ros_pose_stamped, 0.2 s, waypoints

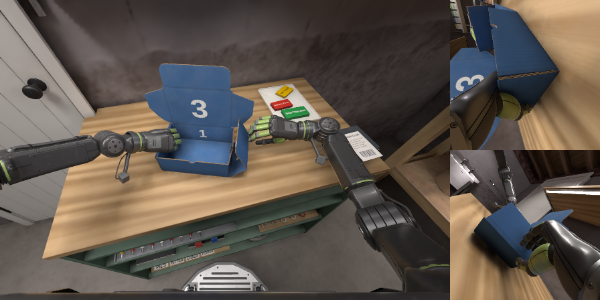R 518 -105 79, 19 74 -65, -15 67 73, 25, tips 15 27 124, 21 67 125, 4 67 125, -12 68 121, -27 70 109. L 548 202 27, 71 -2 -70, 3 100 0, 5, tips 12 -37 125, 20 -56 124, 4 -58 124, -13 -58 121, -27 -64 109. Base. Head 0 52. Camera 95 0 560, 62 0 -78, 0 -100 0
right_pose: {position: {x: 0.5181, y: -0.1048, z: 0.0795}, orientation: {x: -0.029, y: 0.907, z: 0.404, w: 0.115}}
right_gripper: {position: 0.0252}
right_thumb: {thumb_x: 0.0149, thumb_y: 0.0269, thumb_z: 0.1238}
right_index: {index_x: 0.0214, index_y: 0.0668, index_z: 0.1251}
right_middle: {middle_x: 0.0042, middle_y: 0.0674, middle_z: 0.1251}
right_ring: {ring_x: -0.0124, ring_y: 0.0682, ring_z: 0.1212}
right_little: {little_x: -0.0272, little_y: 0.0704, little_z: 0.1093}
left_pose: {position: {x: 0.5478, y: 0.2019, z: 0.0266}, orientation: {x: 0.013, y: 0.922, z: -0.004, w: 0.386}}
left_gripper: {position: 0.0052}
left_thumb: {thumb_x: 0.0120, thumb_y: -0.0365, thumb_z: 0.1246}
left_index: {index_x: 0.0204, index_y: -0.0557, index_z: 0.1238}
left_middle: {middle_x: 0.0042, middle_y: -0.0577, middle_z: 0.1236}
left_ring: {ring_x: -0.0127, ring_y: -0.0575, ring_z: 0.1213}
left_little: {little_x: -0.0274, little_y: -0.0641, little_z: 0.1087}
base: {forward: 0.0000, left: 0.0000, turn_left: 0.000}
head: {pan: -0.001, tilt: 0.902}

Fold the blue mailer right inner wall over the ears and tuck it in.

right_pose: {position: {x: 0.5029, y: -0.0893, z: 0.0779}, orientation: {x: -0.005, y: 0.907, z: 0.401, w: 0.125}}
right_gripper: {position: 0.0254}
right_thumb: {thumb_x: 0.0149, thumb_y: 0.0267, thumb_z: 0.1238}
right_index: {index_x: 0.0215, index_y: 0.0669, index_z: 0.1250}
right_middle: {middle_x: 0.0042, middle_y: 0.0672, middle_z: 0.1250}
right_little: {little_x: -0.0272, little_y: 0.0702, little_z: 0.1093}
left_pose: {position: {x: 0.5455, y: 0.1988, z: 0.0163}, orientation: {x: 0.018, y: 0.920, z: -0.008, w: 0.392}}
left_gripper: {position: 0.0000}
left_thumb: {thumb_x: 0.0171, thumb_y: -0.0569, thumb_z: 0.1171}
left_index: {index_x: 0.0203, index_y: -0.0518, index_z: 0.1226}
left_middle: {middle_x: 0.0042, middle_y: -0.0567, middle_z: 0.1231}
left_ring: {ring_x: -0.0123, ring_y: -0.0552, ring_z: 0.1202}
left_little: {little_x: -0.0276, little_y: -0.0638, little_z: 0.1087}
base: {forward: 0.0001, left: 0.0002, turn_left: 0.000}
head: {pan: 0.000, tilt: 0.900}
